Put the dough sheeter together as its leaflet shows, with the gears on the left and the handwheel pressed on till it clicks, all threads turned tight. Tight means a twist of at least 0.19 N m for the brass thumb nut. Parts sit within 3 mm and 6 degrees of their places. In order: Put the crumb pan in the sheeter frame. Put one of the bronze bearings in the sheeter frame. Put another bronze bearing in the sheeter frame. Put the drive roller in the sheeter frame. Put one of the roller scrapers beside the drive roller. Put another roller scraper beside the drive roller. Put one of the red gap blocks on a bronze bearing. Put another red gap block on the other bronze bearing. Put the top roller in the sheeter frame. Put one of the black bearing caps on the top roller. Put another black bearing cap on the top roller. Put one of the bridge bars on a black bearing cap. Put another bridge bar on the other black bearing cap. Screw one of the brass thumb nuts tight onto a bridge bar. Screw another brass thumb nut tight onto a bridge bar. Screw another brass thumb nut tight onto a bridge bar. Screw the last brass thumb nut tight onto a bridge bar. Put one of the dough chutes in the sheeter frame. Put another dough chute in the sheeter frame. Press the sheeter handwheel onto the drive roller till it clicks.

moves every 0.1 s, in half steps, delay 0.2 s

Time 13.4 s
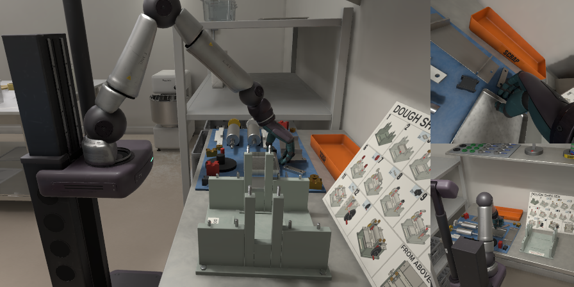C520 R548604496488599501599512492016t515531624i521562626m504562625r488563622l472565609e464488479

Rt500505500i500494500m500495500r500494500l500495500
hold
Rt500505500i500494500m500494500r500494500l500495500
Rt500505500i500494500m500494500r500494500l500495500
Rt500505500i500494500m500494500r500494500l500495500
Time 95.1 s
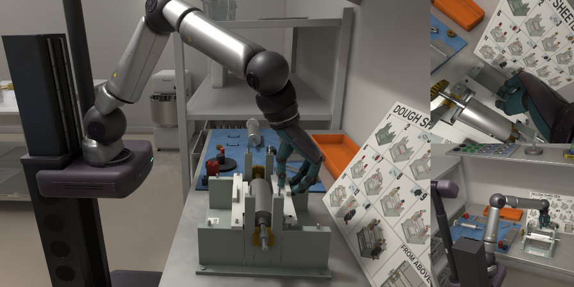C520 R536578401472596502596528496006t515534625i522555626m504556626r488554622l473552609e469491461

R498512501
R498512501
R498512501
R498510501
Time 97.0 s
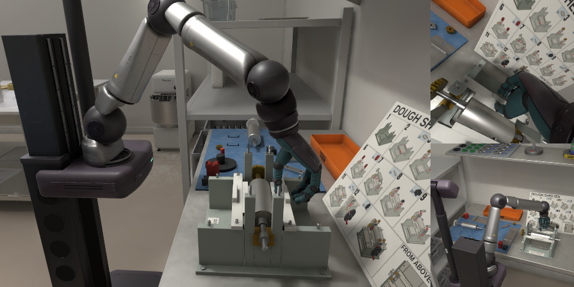C520 R536582401472596502596528496022t515528624i521565626m504565625r488566622l473568609e471492460

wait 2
R497478503500502500500t500493500i500507499m500507500r500507499l500507500
R493456511498506501500
R483434526497516503500i500506500r500505500
R472426546498528507500
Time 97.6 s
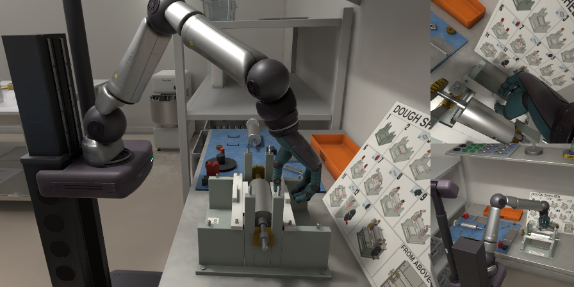C520 R536580401472596503596529495029t515525624i521568625m504569625r488569622l473571609e470492460

R463422564497538509500
R460422573497544509500
R454424577496546507500e427468570
R453430577496548507500
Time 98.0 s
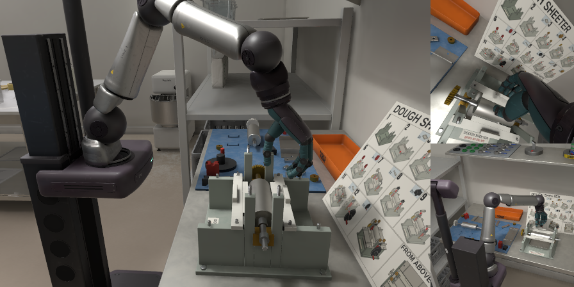C520 R530567411469595506592532476036t515522624i521572626m504572625r487572622l473574609e460485471

R453448577495548506500
R453466577495548504500
R451486580494548502500
R451498580492548500500
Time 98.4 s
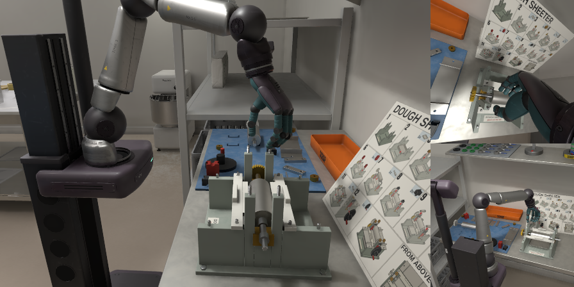C520 R523557424469594513581533451036t515522624i521572626m504572625r487572622l473574609e446480480

R451510580492548500500
R451520578489548499500e424488504
R451536578487546498500e436492509
R451552578484546496500
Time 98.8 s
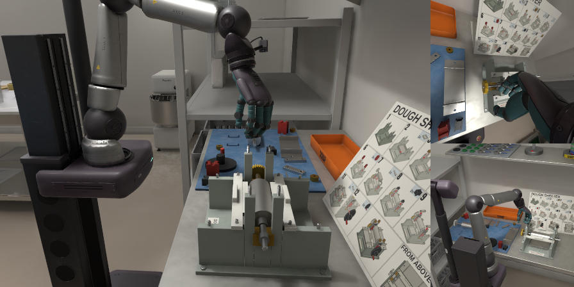C520 R515558437473595516564530429036t515522624i521572626m504572625r487572622l473574609e432477482

R453562579484546496500
R453566579482546497500
R455566579480544498500
R454564577479544498500
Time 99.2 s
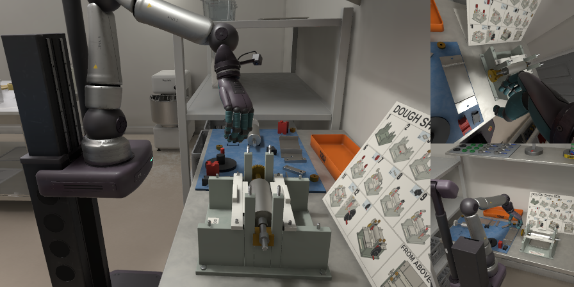C520 R509566449478597514546523414036t515522624i521572626m504572625r487572622l473574609e426477486

R456562574477542499500
R457560570477540499500
R462558562479534500500
R471554549484526501500
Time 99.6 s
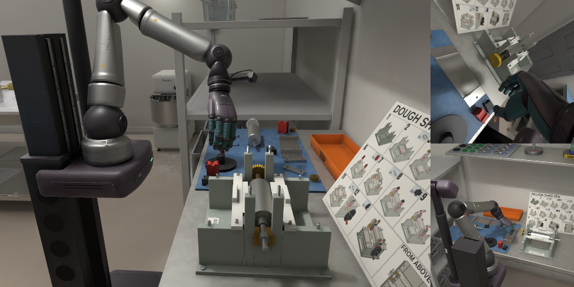C520 R501578463483598505520509402036t515522624i521572626m504572625r487572622l473574609e425486510

R480546531488518502500
R487538519
R492524509496506501500
hold
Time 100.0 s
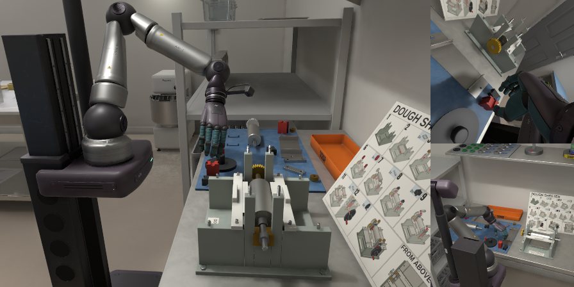C520 R497586470483598499508500400036t515522624i521572626m504572625r487572622l473574609e426494522

hold
hold
R499500498
hold
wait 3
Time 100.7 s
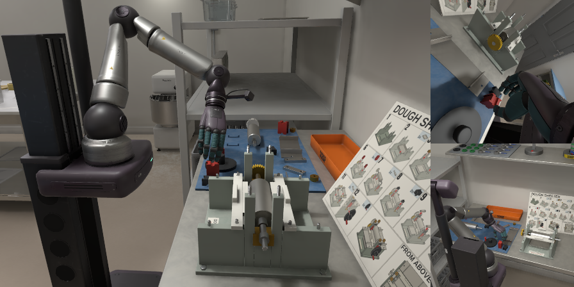C520 R497588470482598499507500400036t515522624i521572626m504572625r487572622l473574609e427495523

R499500496
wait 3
R499510498500498500500
R498522499
R498534499
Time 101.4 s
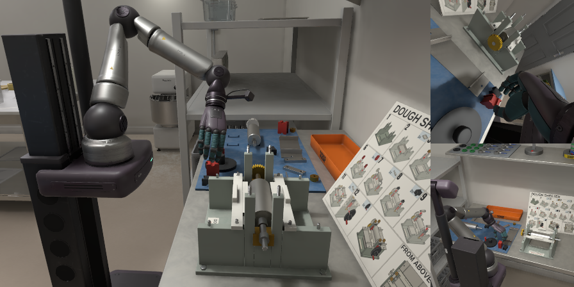C520 R497588470482598499507500400036t515522624i521572626m504572625r487572622l473574609e427495523

R499538498
R499534498
R499528498
hold
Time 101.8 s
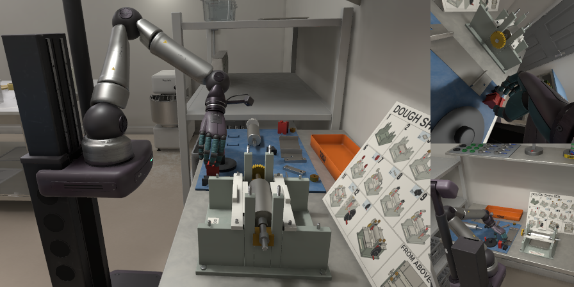C520 R497594470482598498508500400036t515522624i521572626m504572625r487572622l473574609e430497526

hold
hold
hold
Rt500512500i500488500m500489500r500489500l500489500
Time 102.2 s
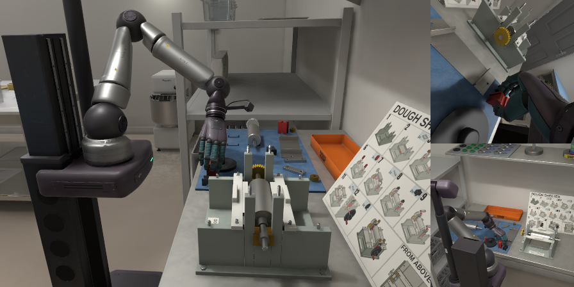C520 R497596470482598498507500400036t515522624i521572626m504572625r487572622l473574609e431498526

hold
Rt500501500i500498499m500499500r500494500l500494500
Rt500505498i500498498m500502499r500498500l500498500
Rt501511497i499496498m500500499r500498499
Rt501514496i499493498r500497499
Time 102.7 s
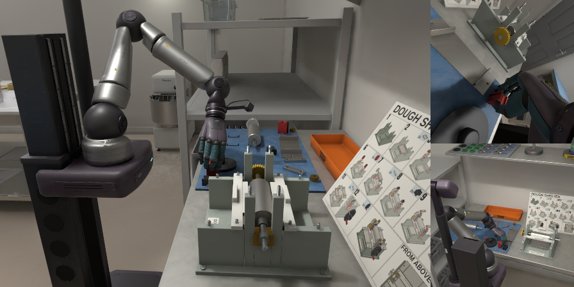C520 R497596470482598498507500400024t515527625i521565625m504566625r487564622l473565609e431498526

Rt501511497r500496499
Rt500511497i500491498m500497499l500499500
R499490496
R500476492
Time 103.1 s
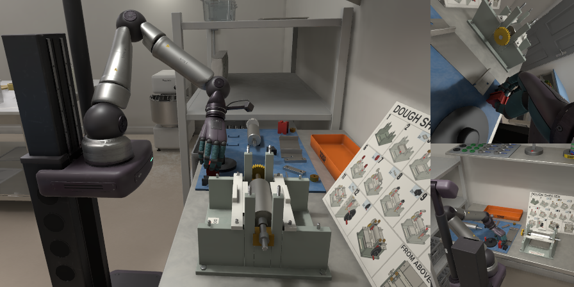C520 R497596470482598498507500400021t516530624i521566625m504566625r487563622l473564609e431498526

R503458482t500512497
R505440469
R511428448
R518420423500502500500
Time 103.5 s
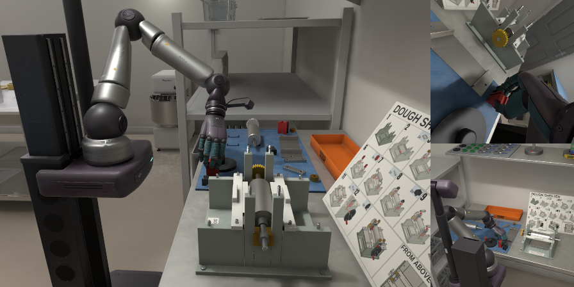C520 R497592469482598498507500400021t516529624i521565625m504565624r487562622l473563609e430496524

R525418403
R527418391500504500500
R526418387
R526418385499504498500
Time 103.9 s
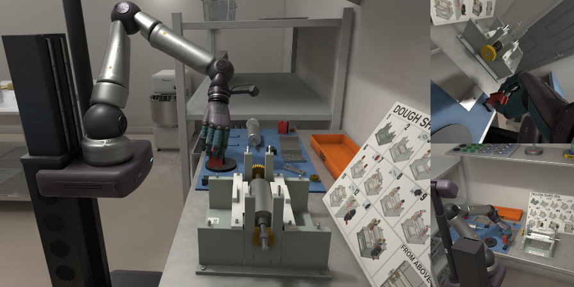C520 R501579456482598499507500400021t516529624i521565625m504564624r487562622l473563609e432490516

R526418385499504498500
R526418385t499512497m500499500r501497499
R527420383500504500500
R528428380
